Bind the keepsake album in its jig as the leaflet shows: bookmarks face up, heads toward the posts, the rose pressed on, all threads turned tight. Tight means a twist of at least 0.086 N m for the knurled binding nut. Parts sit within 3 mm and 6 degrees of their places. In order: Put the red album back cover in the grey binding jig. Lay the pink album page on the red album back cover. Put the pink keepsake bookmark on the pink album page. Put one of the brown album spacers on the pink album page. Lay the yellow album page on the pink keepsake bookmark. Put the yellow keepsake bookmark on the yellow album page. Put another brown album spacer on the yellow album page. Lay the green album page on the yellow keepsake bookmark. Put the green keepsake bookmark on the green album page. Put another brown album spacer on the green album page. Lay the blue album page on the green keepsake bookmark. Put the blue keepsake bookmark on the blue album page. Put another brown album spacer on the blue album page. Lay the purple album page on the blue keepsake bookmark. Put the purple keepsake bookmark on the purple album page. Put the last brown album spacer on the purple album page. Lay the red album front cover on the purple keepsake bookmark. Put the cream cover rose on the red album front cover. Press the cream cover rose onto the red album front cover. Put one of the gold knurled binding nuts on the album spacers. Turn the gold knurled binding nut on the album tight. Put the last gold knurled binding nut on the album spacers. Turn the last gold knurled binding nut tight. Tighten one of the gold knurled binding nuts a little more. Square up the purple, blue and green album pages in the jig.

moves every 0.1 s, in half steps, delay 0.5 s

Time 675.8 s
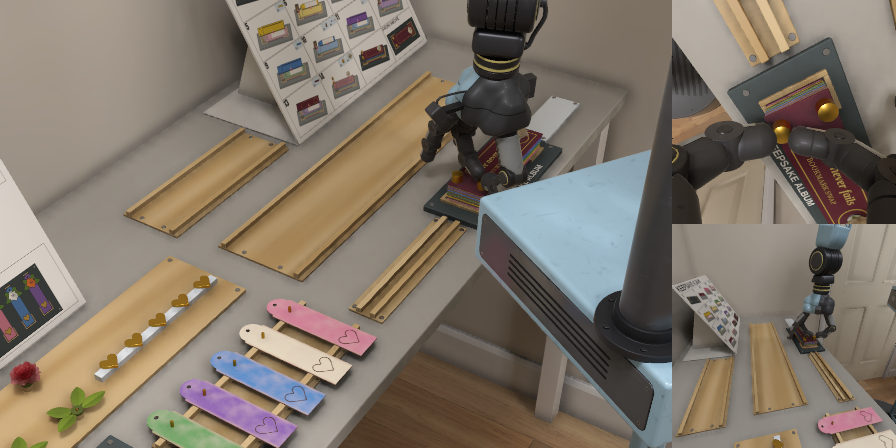C536 R547699543498600503454496589008t500482658i530595676m500513661r470603673e552518511

R500500500500384500500t500498499i500517491
R500500500500382500500i500520488m500503499r500516489
R500500498498382500500i500516489r500511492e527502518
R502500498498382500500i500512490
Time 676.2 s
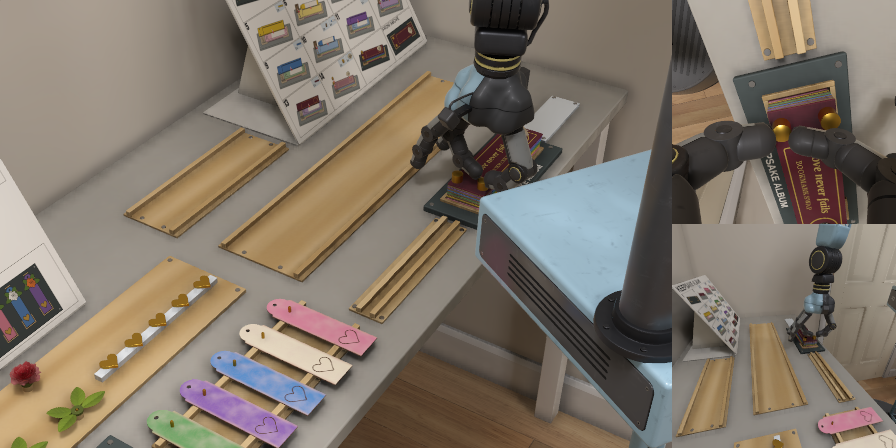C536 R547698543497600503422496563010t500481658i530595676m500514661r470602674e557517513

R502500498500384500500i500509493r500505496
R502500500500384500500r500505496
R500500500500382500500i500503497r500505495
R500500500498382500500i500501499r500505495
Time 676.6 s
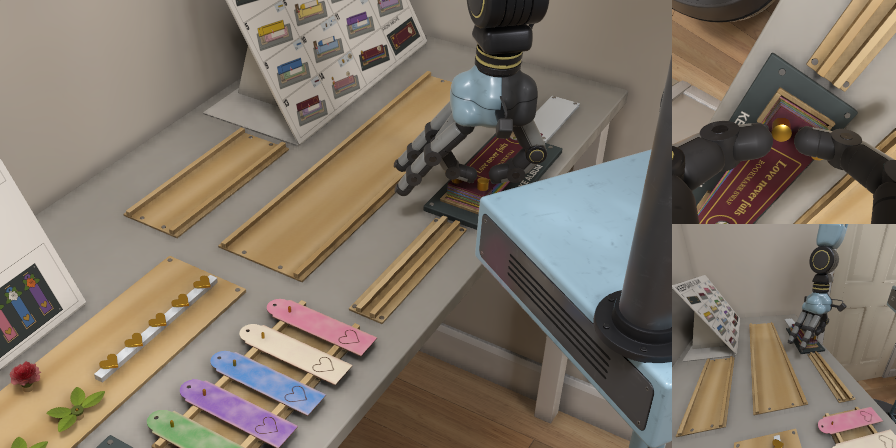C536 R547698543497600500402497481016t500479658i530615665m500518660r470615666e564517517

R502500502498384500500r500505496e523504519
R502502502500388502500
R500504500500406502500r500505496
R502504498500430500500t500502500m500498500r500504497
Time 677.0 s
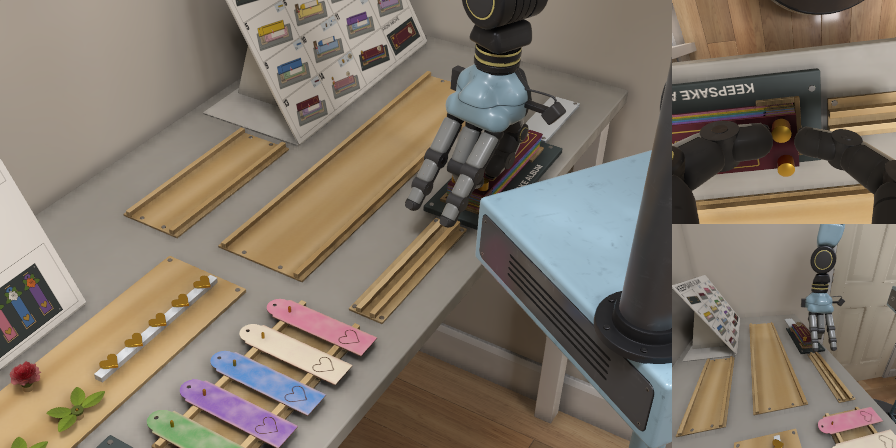C536 R547698543498600498442497419016t500479657i530624658m500518660r470620661e568518520

R502502500500464500500t500505500m500495500
R500500500500494500500
R500500500500510500500m500495500
R500500498500518500500t500499500m500495500
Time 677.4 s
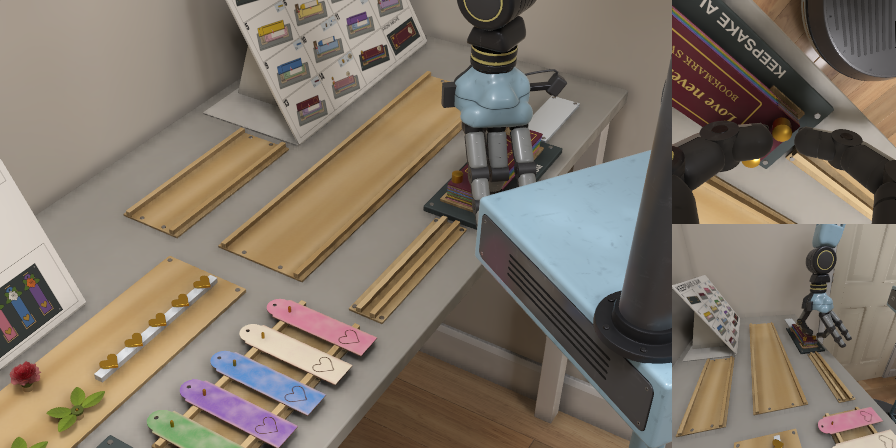C536 R547699543501600497529497404016t500479657i530625657m500518660r470622659e575519526

R500500498500536500500t500500499m500498498
R500502498500558500500t500504498i500495505m500493496r500498502
R500500500500586500500t500507496i500493506m500490493r500494505
R500500500500606500500t500508496i500493506m500489494r500490508
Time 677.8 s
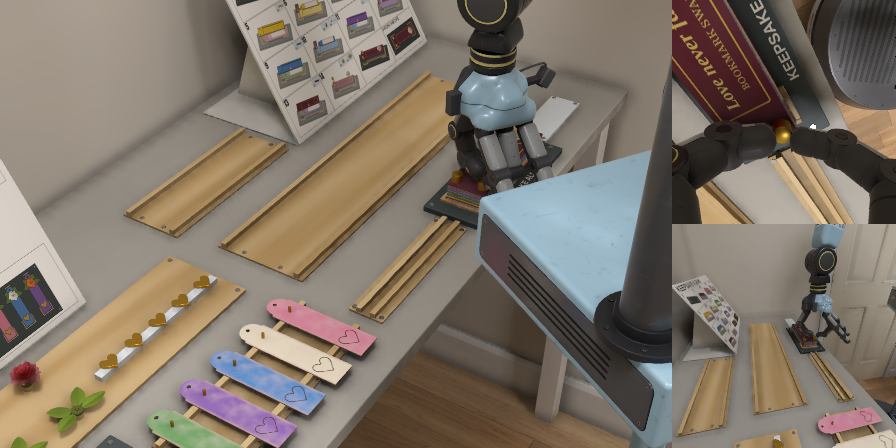C536 R547699543501600497541497409009t500482658i530625657m500514660r470624658e575519526

R500500500500614500500t500509496i500492506m500488493r500491507e469496480
R498500500500616498500i500492506r500492506
R498500500500618498500i500492506r500492505
R500500500500616500500i500492505m500487493r500492505
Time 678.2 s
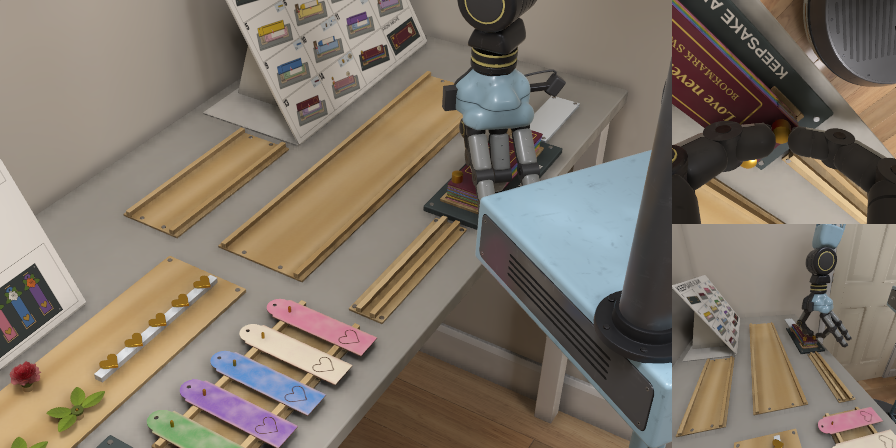C536 R547699543500600497502497400008t500482658i530621660m500513660r470622660e573519525

R500500502500616500500i500492505r500492505
R500500502500616500500i500492505r500492505
R500502502502616500500i500492505r500493504
R500502502502616500500
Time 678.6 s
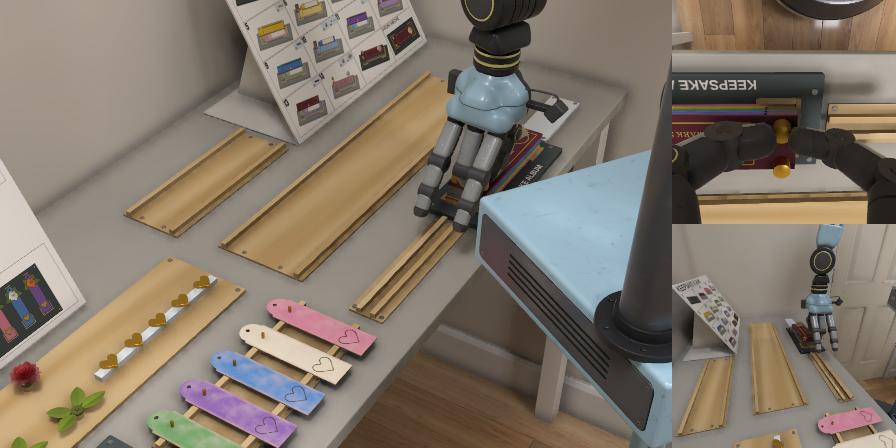C536 R547699543498600498426497433008t500482658i530612667m500513660r470611668e567518520

R500502500500616500500
R500502502500612500500
R500502502500594500500r500498501e458504473
R500502500500570500500
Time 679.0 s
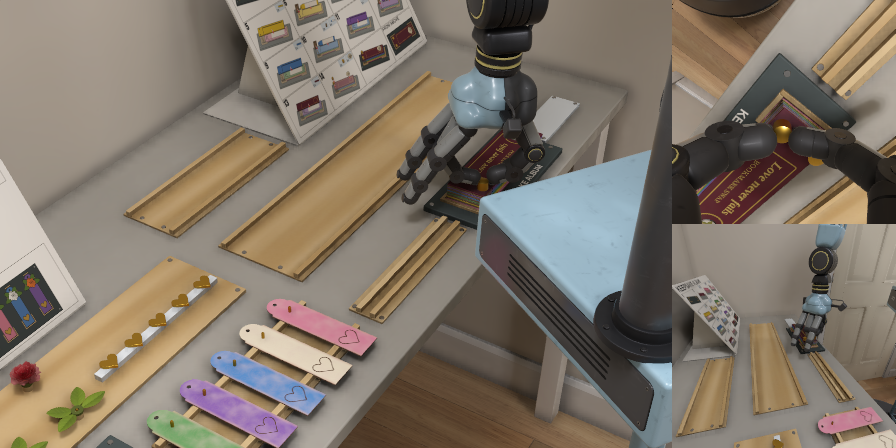C536 R547699543496600501401496513008t500482658i530603673m500514660r470602674e562518517

R500502500500538500500
hold
hold
R502498500500492498500t500506497m500490495r500499500
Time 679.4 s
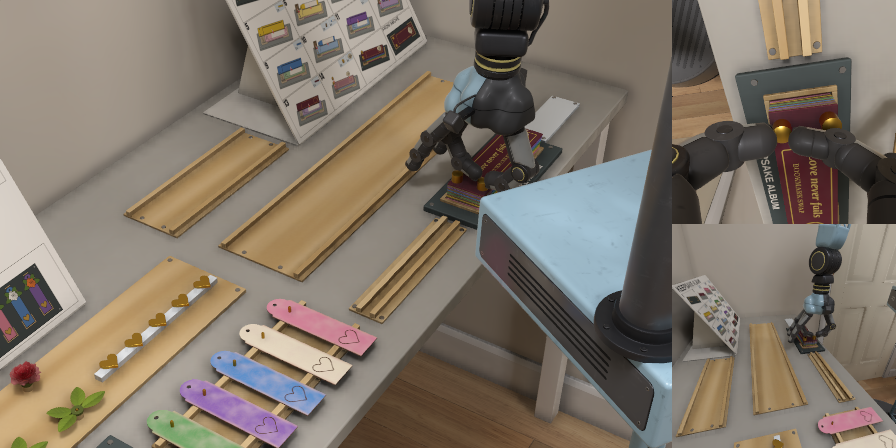C536 R547699543498600503440496580008t500482658i530600675m500514661r470599675e554518512

R502496500500482498500t500502499m500496498
R500496500500462500500t500499500m500501500r500501500
R500496500500440500500r500501500
R500498500500414500500t500498500m500502500
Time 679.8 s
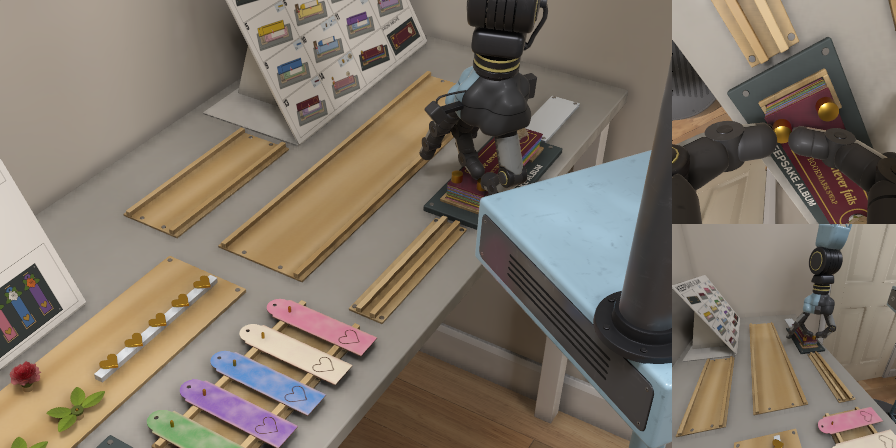C536 R547699543498600503455496589008t500482658i530600675m500514661r470598675e552519510

R498498498500394500500t500498500i500503498m500503500r500503498
R500500498498384502500t500497500i500513492m500504500r500513492
R502500498498382500500t500499500i500519487r500515491
R502500498498382500500i500519487r500516489
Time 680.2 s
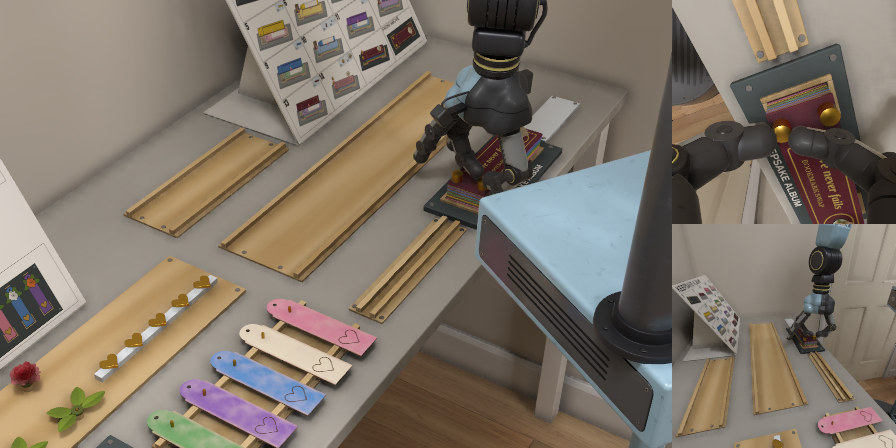C536 R547699543498600503439496579008t500482658i530600675m500514661r470598675e553518510

R500500498500382500500i500513490m500501499r500514490
R502500500500384502500i500508493r500511491e527502520
R502500500500384502500r500508493
R500500500500382500500
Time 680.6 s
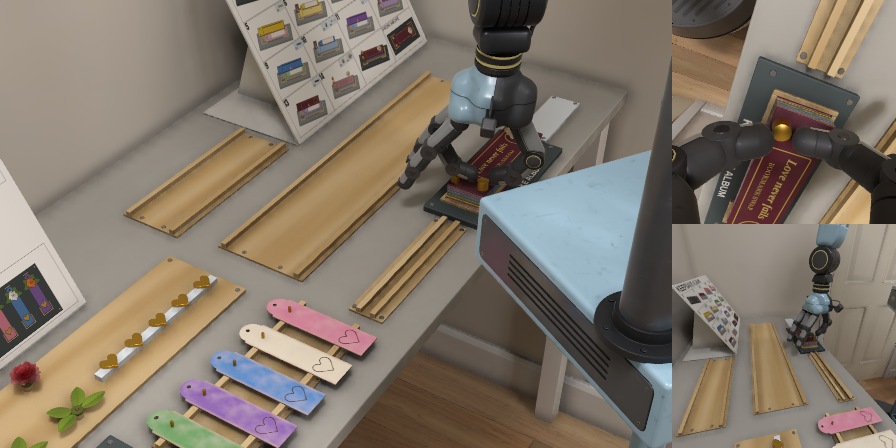C536 R547698543497600500400497503015t500480658i530610669m500517661r470608670e562517516

R500500500500382500500i500502499
R500500500498384500500
R502502500500388500500
R502504500500404500500
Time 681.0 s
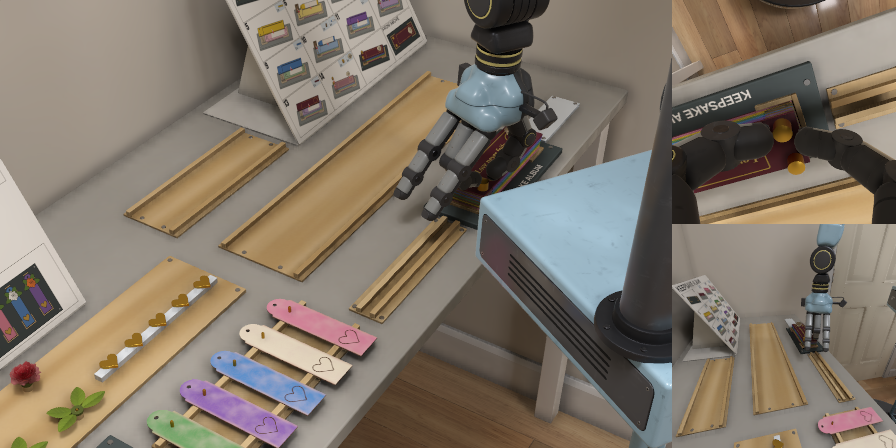C536 R547698543497600498433497426015t500480658i530623658m500518660r470622659e568518520

R500504500500430500500t500502499m500499500
R500502500500466500500t500505499m500495500
R502500500500496500500
R500500500500510500500t500504500m500495500
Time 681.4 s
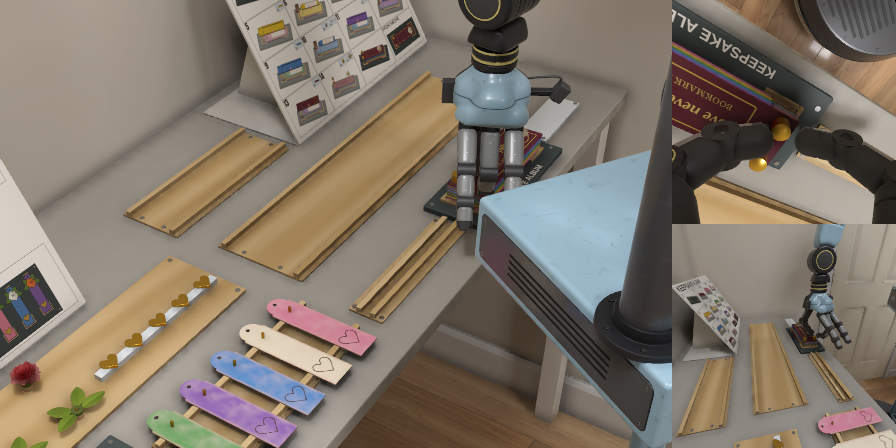C536 R547698543500600497503497400015t500480658i530625657m500518660r470624657e572518523

R500500498500518500500t500499500m500495500
R502500498500536500500t500501499m500498499
R502500498500558500500t500504497i500496503m500494496r500496504e483498489
R500500500500584500500t500508496i500493506m500491494r500493506
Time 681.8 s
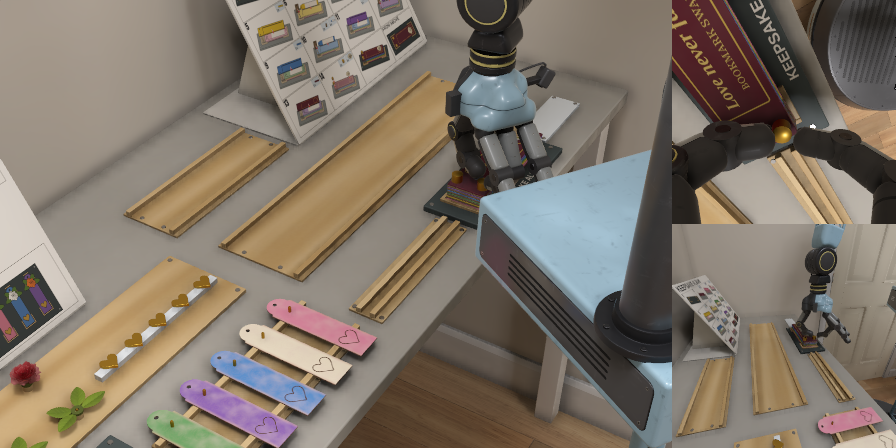C536 R547699543501600497543497410010t500482658i530625657m500515660r470624657e575519526

R498500500500606500500t500508495i500493506m500489493r500493506
R498500500500616500500t500509495i500492506m500488493r500492506
R498500500500616500500i500492506r500492506
R498500500500616500500i500492506r500492506
